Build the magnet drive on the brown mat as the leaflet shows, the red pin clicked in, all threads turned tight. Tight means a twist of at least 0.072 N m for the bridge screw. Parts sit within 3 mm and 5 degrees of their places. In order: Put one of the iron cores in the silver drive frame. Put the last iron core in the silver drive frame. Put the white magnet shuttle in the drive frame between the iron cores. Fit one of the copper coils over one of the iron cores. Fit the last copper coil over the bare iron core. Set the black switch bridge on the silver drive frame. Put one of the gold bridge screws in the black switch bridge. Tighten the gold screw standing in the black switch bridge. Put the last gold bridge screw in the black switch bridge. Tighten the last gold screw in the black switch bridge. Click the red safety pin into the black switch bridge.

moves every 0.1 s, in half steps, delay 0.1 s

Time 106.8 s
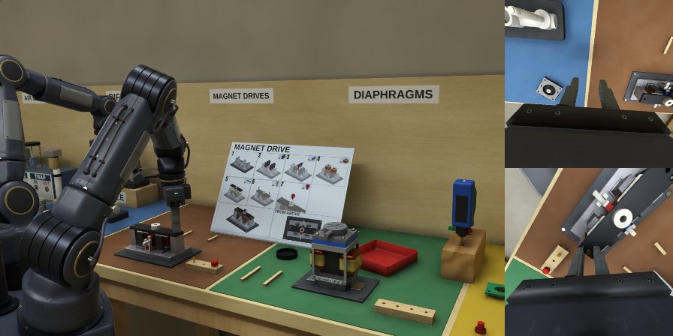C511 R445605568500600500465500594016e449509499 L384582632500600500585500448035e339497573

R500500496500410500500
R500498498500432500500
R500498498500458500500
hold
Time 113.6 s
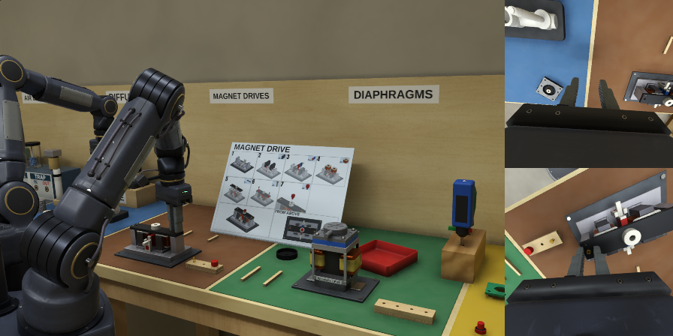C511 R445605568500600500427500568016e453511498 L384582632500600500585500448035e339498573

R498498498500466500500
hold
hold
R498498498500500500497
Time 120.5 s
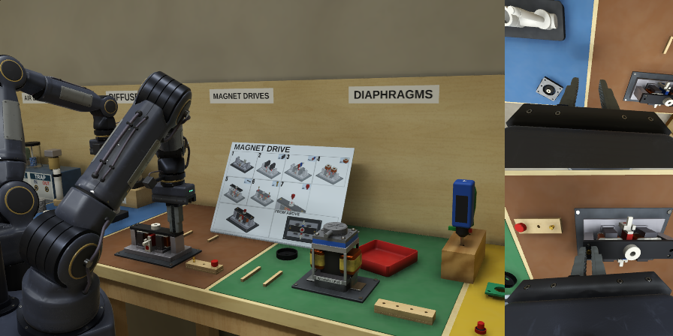C511 R445605568500600500410500544008e456513498 L384582632500600500585500448035e339497573

hold
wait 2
R500498498500522500500
R500498498500550500500
R498498498500576500500
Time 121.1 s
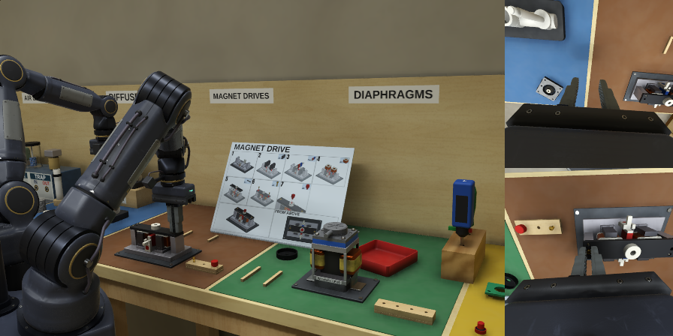C511 R445605568500600500414500550008e455513498 L384582632500600500585500448035e339497573

R498498498500596500500
R498498498500606500500
R500498498500610500500
R500498498500608500500e461484509
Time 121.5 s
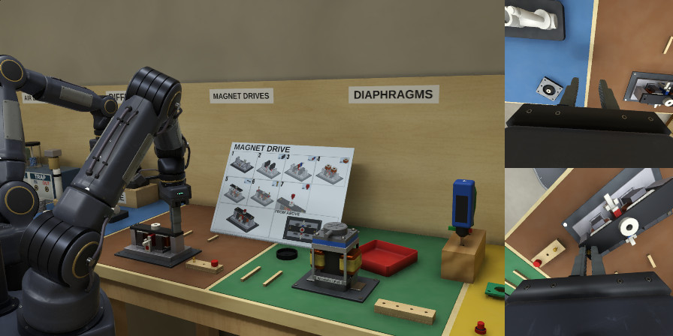C511 R445605568500600500465500594008e450510499 L384582632500600500585500448035e339497573

R500498498500608498500
R500498498500606498500
R498498498500608500500
R498498498500606500500
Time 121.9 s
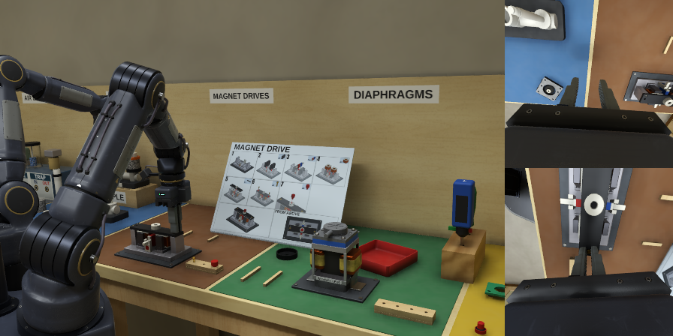C511 R445605568500600500545500589008e442506501 L384582632500600500585500448035e339497573

R498498496500608500500
R498498496500610500500
R498498496500608500500
R498498496500606500500
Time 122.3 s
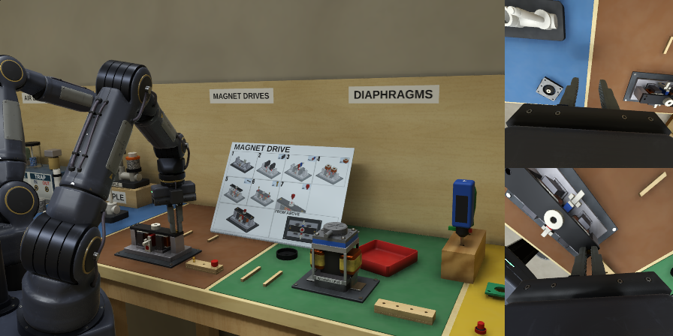C511 R445605568500600500593500537008e435505502 L384582632500600500585500448035e339497573

R498498496500608500500
R498498496500608500500
R498498496500608500500e458500516
R498498496500608500500
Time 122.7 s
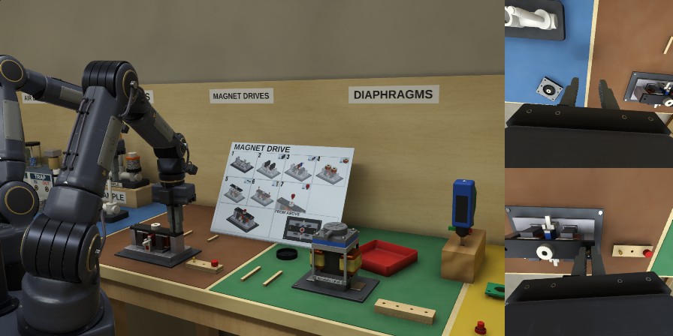C511 R445605568500600500586500449008e427504504 L384582632500600500585500448035e339497573

R498498498500608500500
R498498498500608500500
R498498498500610500500
R498498498500608500500
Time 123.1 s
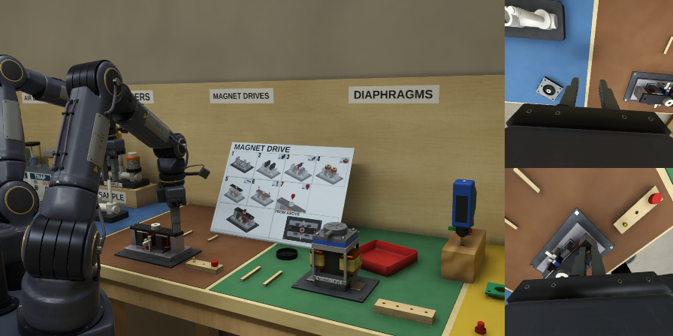C511 R445605568500600500521500402008e418504507 L384582632500600500585500448035e339497573

R498498498500608500500
R498498498500608500500e456514518
R498498498500608500500
R498498498502610500500
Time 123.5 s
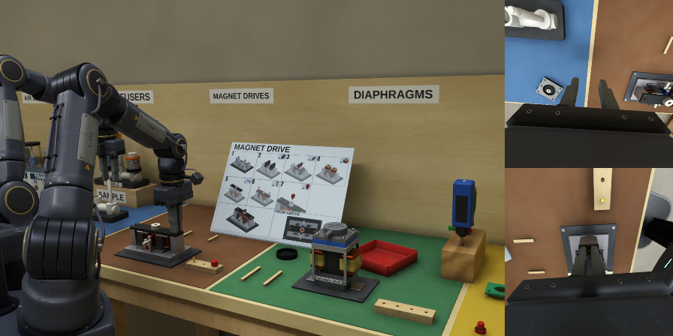C511 R445605568500600500443500418008e409506511 L384582632500600500585500448035e339497573

R498498498502604500508
R498498498500586500500
R498498498500558500500
R498498498500508500500
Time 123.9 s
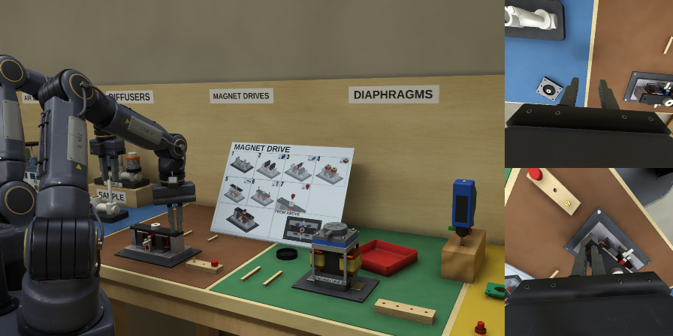C511 R445605568500600500402500480008e401510514 L384582632500600500585500448035e339497573

R498498498500462500500
R502500496500426500500e525490492
R502500496500404500500
R500498496500392500500
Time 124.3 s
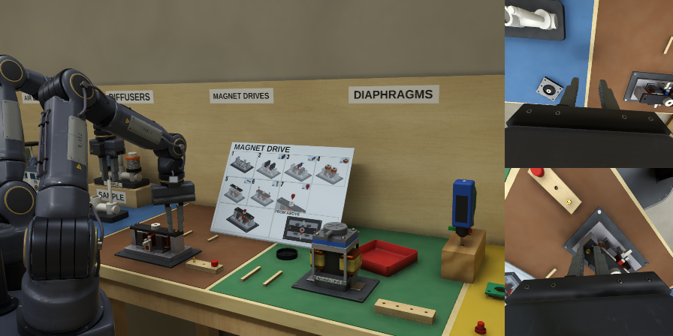C511 R444605568500600500408500461016e403509513 L384582632500600500585500448035e339497573

R500498496500390500500
R500500496500392500500
R500498498500394500500
R500498498500390500500
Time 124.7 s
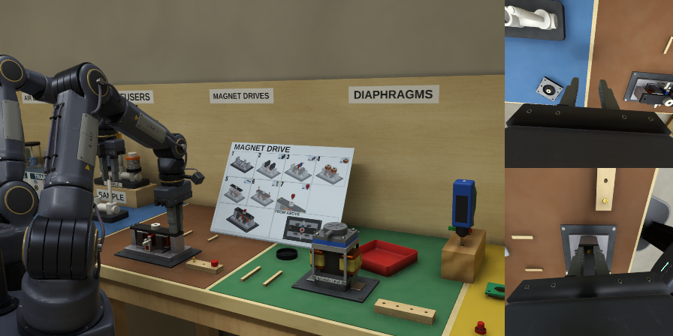C511 R445605568500600500465500406016e412506510 L384582632500600500585500448035e339497573

R500498498500392500500
R498498498500394502500
R498498496500394502500e535498489
R500498496500392500500
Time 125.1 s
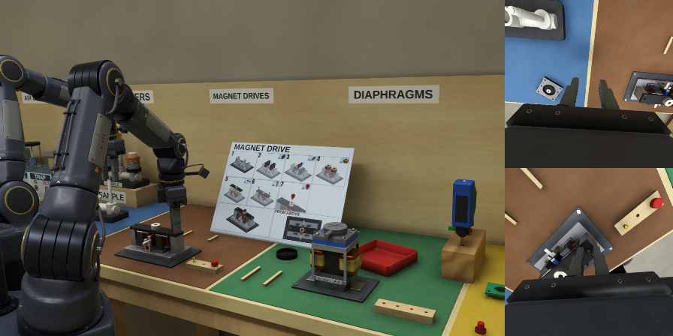C511 R445605568500600500537500407016e421504506 L384582632500600500585500448035e339497573

R500500498500392500500
R500500498500394500500
R500498498500392500500
R498498496500392500500
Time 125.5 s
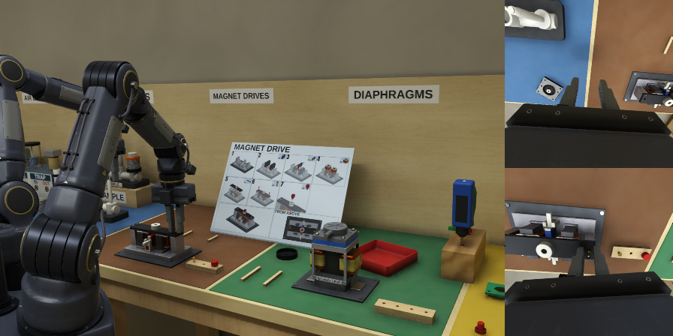C511 R445605568500600499596500473016e429504504 L384582632500600500585500448035e339497573

R498498496500392500500
R500498498500390500500
R500500498502394500500
R500500498502394500500
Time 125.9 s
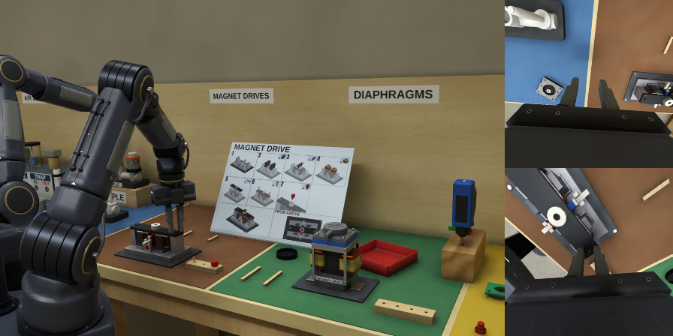C511 R445605568500600499585500553016e438505502 L384582632500600500585500448035e339497573

R500498498500394500500e529510495
R500498498498394500500
R498500496500392500500
R500500496500392500500
